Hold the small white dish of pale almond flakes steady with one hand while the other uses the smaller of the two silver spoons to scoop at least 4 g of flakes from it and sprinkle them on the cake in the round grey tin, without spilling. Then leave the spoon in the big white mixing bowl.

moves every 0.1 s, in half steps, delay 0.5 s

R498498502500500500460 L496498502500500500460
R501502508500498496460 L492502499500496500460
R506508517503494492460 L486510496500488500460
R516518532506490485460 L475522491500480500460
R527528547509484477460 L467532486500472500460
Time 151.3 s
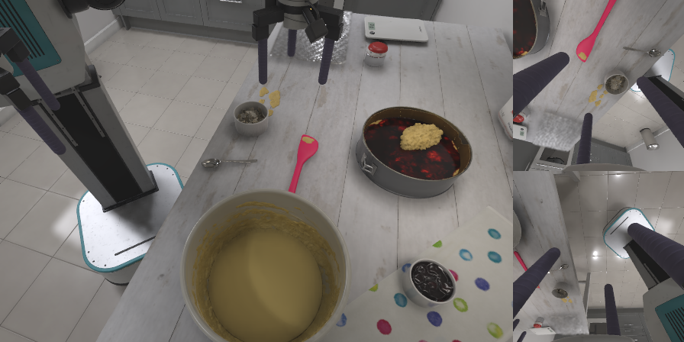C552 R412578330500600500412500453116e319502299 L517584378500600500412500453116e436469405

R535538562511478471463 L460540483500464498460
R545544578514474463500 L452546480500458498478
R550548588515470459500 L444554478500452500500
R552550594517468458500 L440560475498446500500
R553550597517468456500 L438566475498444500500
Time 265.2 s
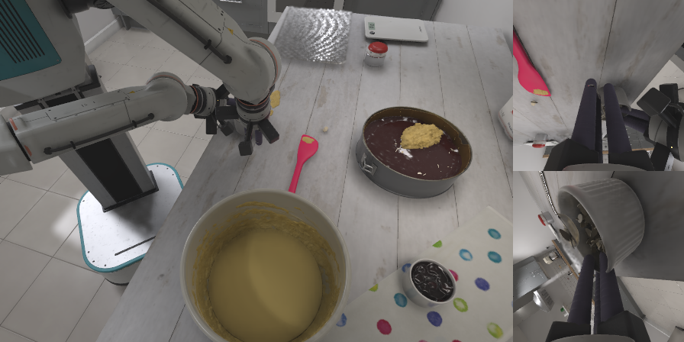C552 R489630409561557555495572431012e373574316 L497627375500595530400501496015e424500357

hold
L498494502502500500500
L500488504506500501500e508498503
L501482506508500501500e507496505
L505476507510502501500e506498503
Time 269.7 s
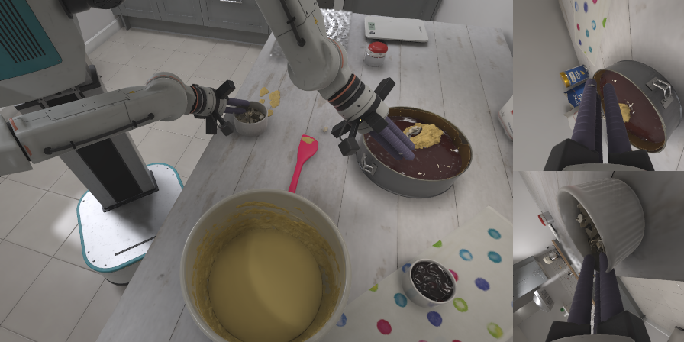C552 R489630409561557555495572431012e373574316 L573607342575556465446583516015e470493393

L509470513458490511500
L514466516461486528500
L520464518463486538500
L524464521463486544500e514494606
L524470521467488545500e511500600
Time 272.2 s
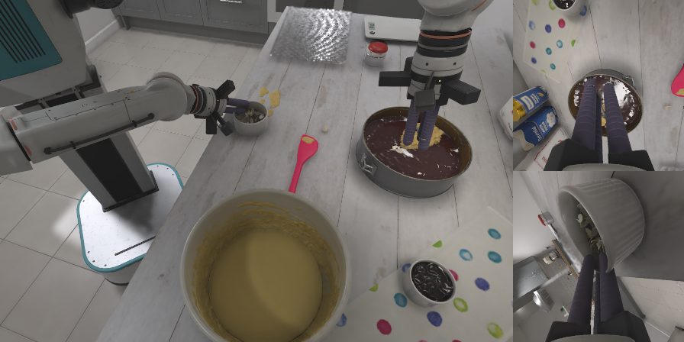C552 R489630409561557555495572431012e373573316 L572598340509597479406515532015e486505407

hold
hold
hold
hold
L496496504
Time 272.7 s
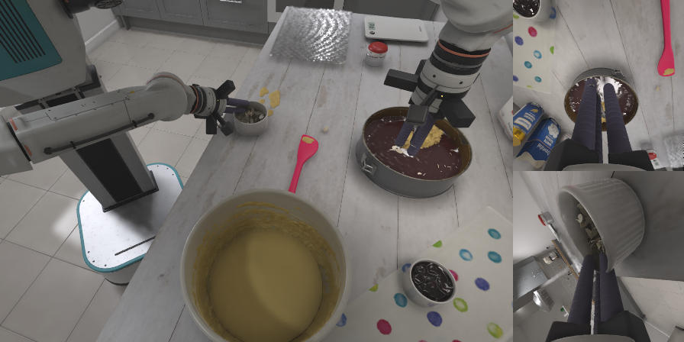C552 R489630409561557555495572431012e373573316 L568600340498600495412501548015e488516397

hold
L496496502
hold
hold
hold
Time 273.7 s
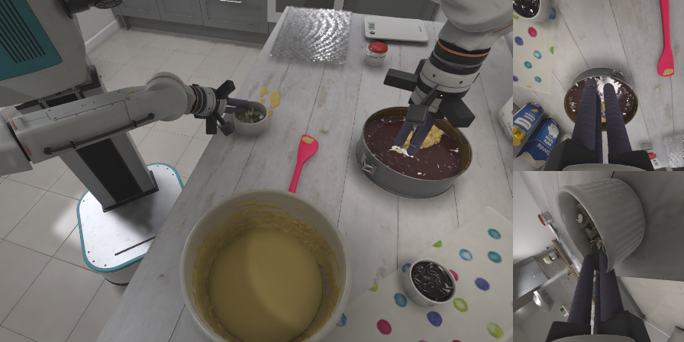C552 R489630409561557555495572431012e373573316 L568599340498600495412501548015e488515396

hold
hold
hold
hold
hold
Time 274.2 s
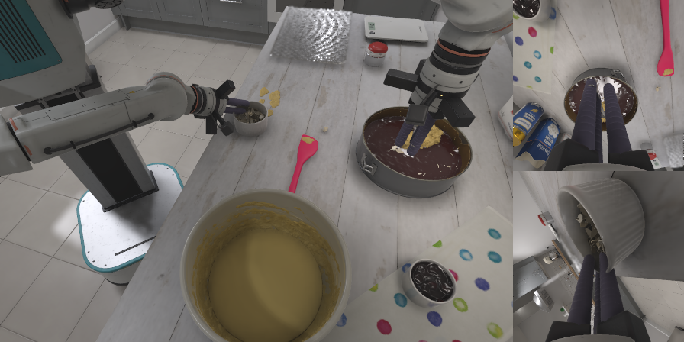C552 R489630409561557555495572431012e373573316 L568599340498600495412501548015e488515396

hold
hold
hold
hold
hold
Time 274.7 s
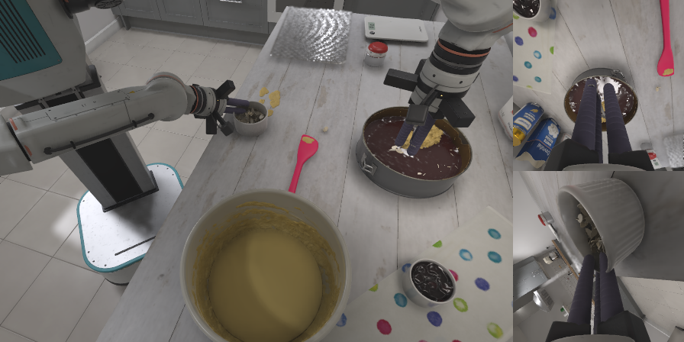C552 R489630409561557555495572431012e373573316 L568599340498600495412501548015e488515396

hold
hold
hold
hold
hold
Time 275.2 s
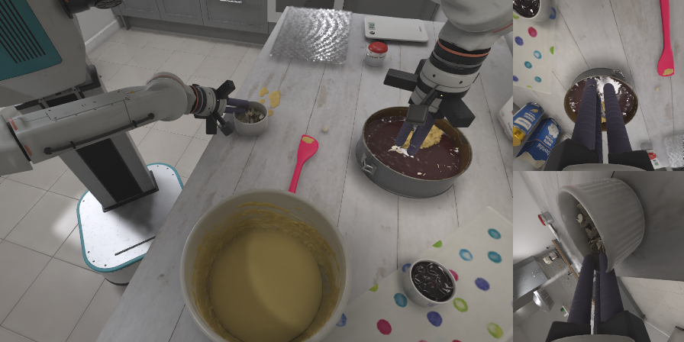C552 R489630409561557555495572431012e373573316 L568599340498600495412501548015e488515397

hold
hold
hold
hold
hold
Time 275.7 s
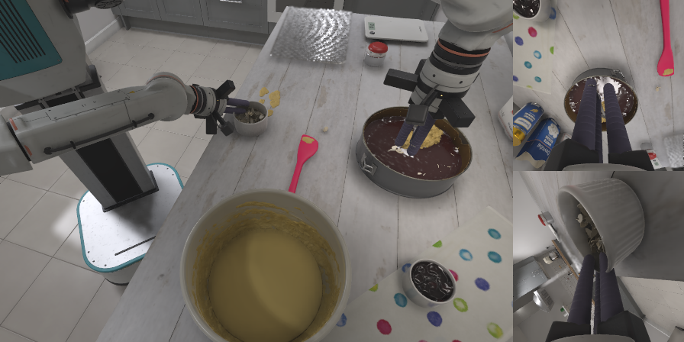C552 R489630409561557555495572431012e373573316 L568599340498600495412501548015e488515397

hold
hold
hold
hold
hold
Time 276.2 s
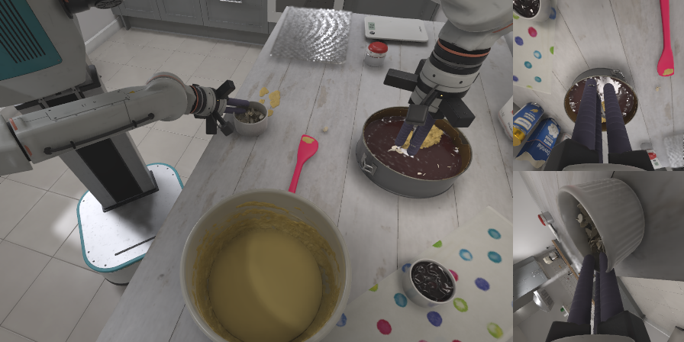C552 R489630409561557555495572431012e373573316 L568599340498600495412501548015e488515396

hold
hold
hold
hold
hold
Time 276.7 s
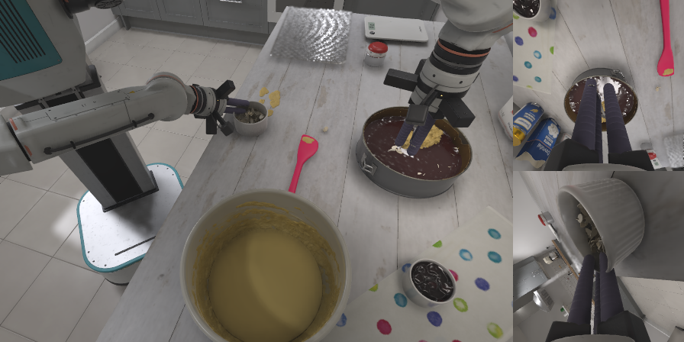C552 R489630409561557555495572431012e373573316 L568599340498600495412501548015e488515396

hold
hold
hold
hold
hold
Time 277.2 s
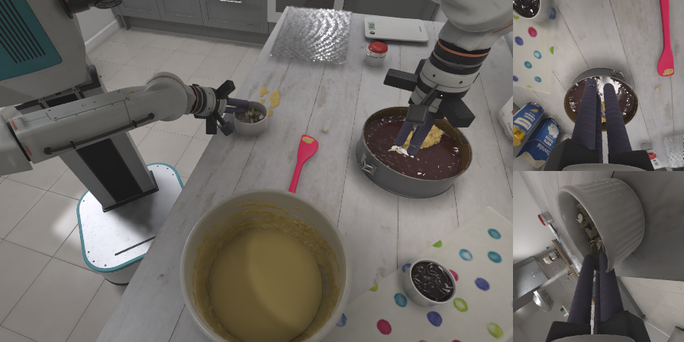C552 R489630409561557555495572431012e373573316 L568599340498600495412501548015e488515396

hold
hold
hold
hold
hold
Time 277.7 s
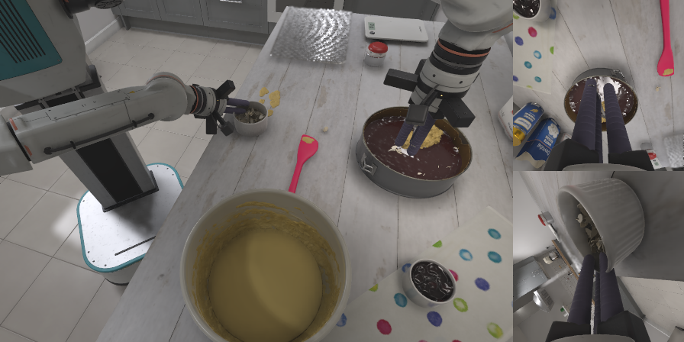C552 R489630409561557555495572431012e373573316 L568599340498600495412501548015e488515397

hold
hold
hold
hold
hold
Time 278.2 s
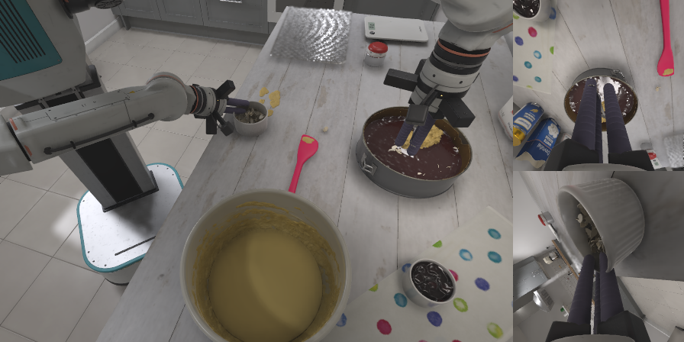C552 R489630409561557555495572431012e373573316 L568599340498600495412501548015e488515396

hold
hold
hold
hold
hold
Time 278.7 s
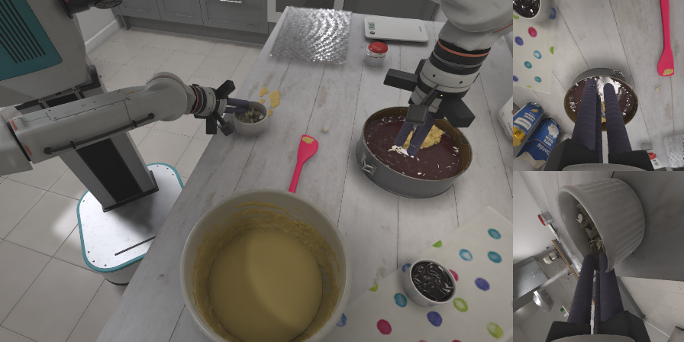C552 R489630409561557555495572431012e373573316 L568599340498600495412501548015e488515396

hold
hold
hold
hold
hold
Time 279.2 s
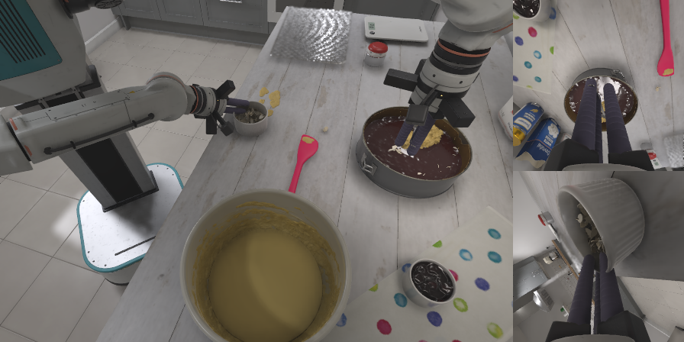C552 R489630409561557555495572431012e373573316 L568599340498600495412501548015e488515396

hold
hold
hold
hold
hold
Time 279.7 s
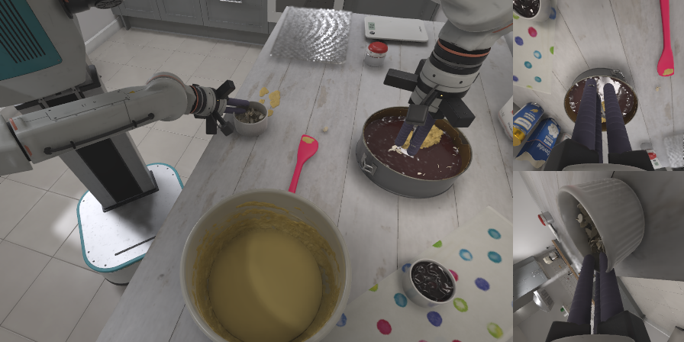C552 R489630409561557555495572431012e373573316 L568599340498600495412501548015e488515396

hold
hold
hold
hold
R496502502502500502518 L483496492502502498500
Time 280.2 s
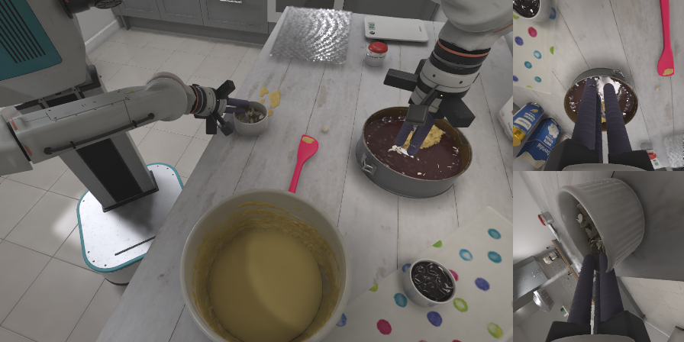C552 R489630409561557555495572431012e373573316 L568599340498600495412501548015e488515396

R496502504 L466494478
L446490460504502498500
R496498504 L428490445504502496500
R494494503 L415488434504504496500
L409486431506504497500
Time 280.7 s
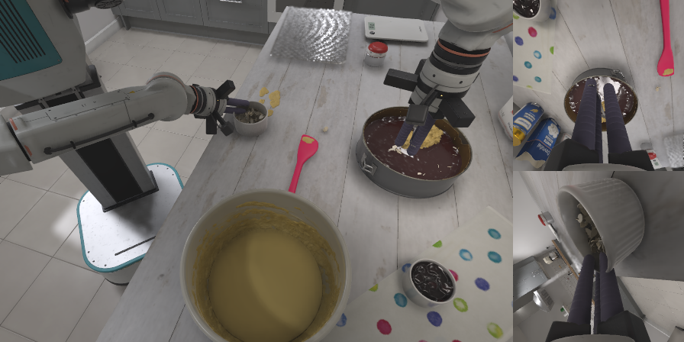C552 R489630409561557555495572431012e373573316 L568599340498600495412501548015e488515396

R494490501 L409488429506504497500
R492484499 L411490429506504497500
R487474494 L409492429506504497500e450496444
R483464492 L409494429504504496500e450500444
R479454488 L407494429504504496500
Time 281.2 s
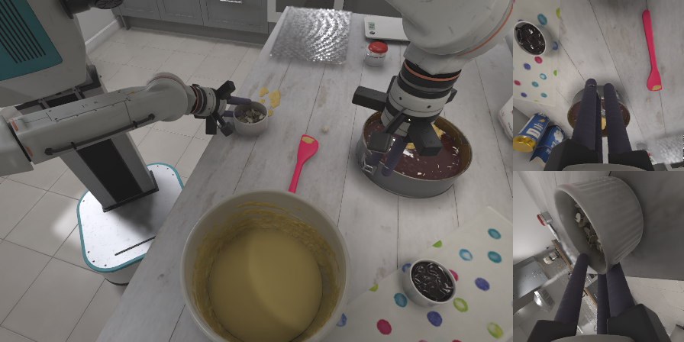C552 R489630409561557555495572431030e373574316 L551597326501600499414501551015e479507390

R476448485 L409494429506504499500
R466446482 L411494429506504499500
R456446479 L411496429504502496500
R450446476 L409496429504502496500
R450448478 L411498431504504496500
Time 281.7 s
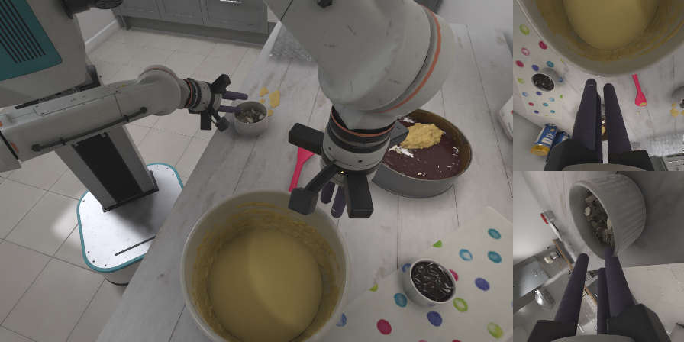C552 R486624407561557555494573431030e372570314 L527596306505600505416502554015e465501377

R462460484500500500500e467486472 L422508439502504498500
R475476491 L439524455500502500500
R488488499 L463548474493502505500
L483568492489502507500
R498500504 L497578506487500509500
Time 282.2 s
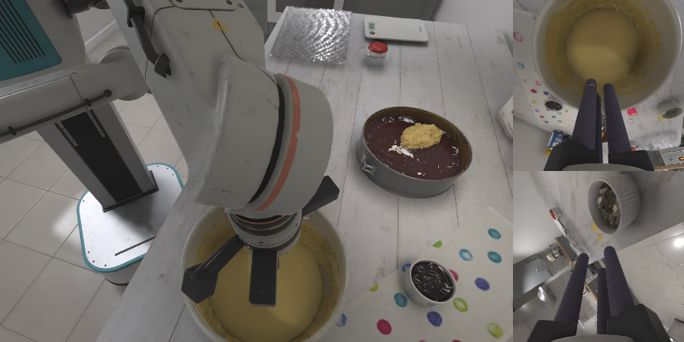C552 R476609401561557555494572431030e364561305 L502595286508599510417501556015e451505364

L501580508485500508500
L501570508487500507500
L499554506491500505500
L500538504
L498528502
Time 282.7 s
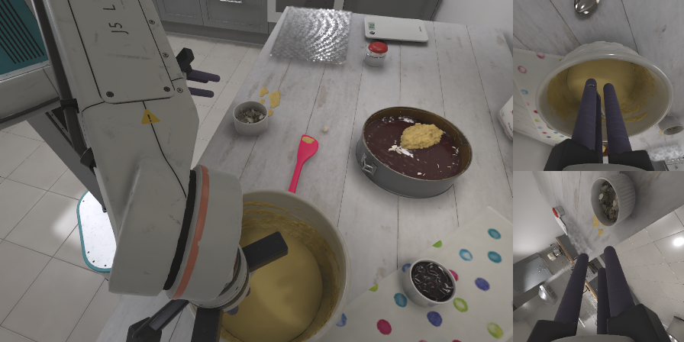C552 R472604399561557555494572431030e359558301 L491608277505600507419500558015e447511357

L498518502
L498510502
hold
hold
hold
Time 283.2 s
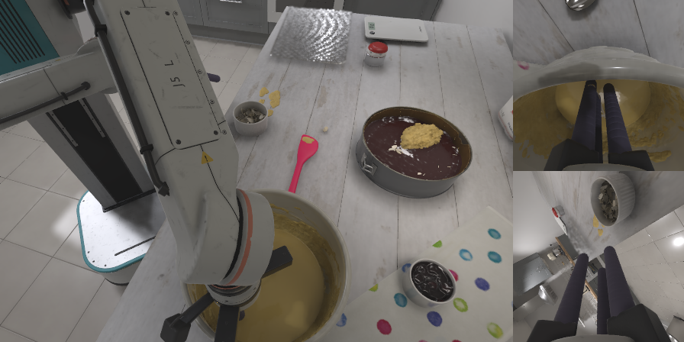C552 R472604399561557555494572431030e359558300 L492624278500600499418501558015e452515358

hold
hold
hold
hold
L496498502500500500515
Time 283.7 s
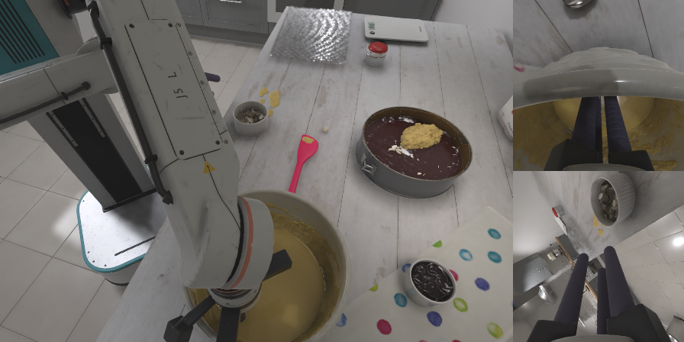C552 R472604399561557555494572431030e359558301 L492627278500600499418501558015e453516357

hold
hold
hold
hold
hold
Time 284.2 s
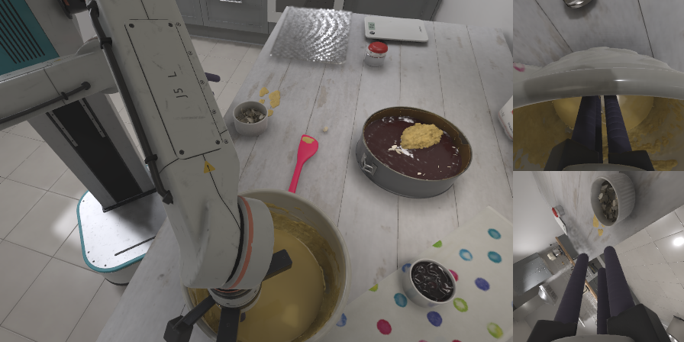C552 R472604399561557555494573431030e359558301 L492627278500600499418501558015e453516357

L498496502
L498488502
L498478502
L496460502
L496444504
